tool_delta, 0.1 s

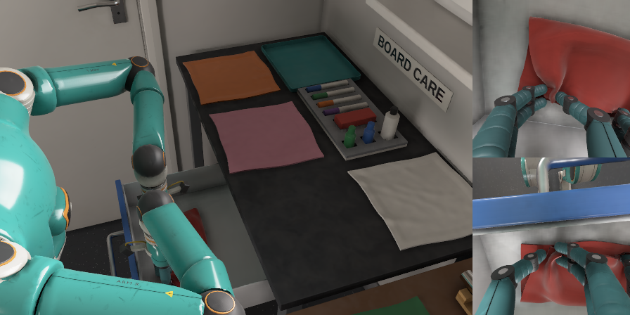R -173 917 596, -4 100 0, -26 -1 97, 13, tips 0 -16 146, 12 13 146, -12 14 147. L -194 917 732, 0 100 1, 41 1 -91, 12, tips 0 15 145, 12 -14 147, -12 -14 146. Base. Camera 1622, -1 68 73, 100 1 0

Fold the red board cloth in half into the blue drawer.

R500498500500500500510t500497500i500509501m500507500 L500498500500500500508t500504500i500497500m500497500 B500500500
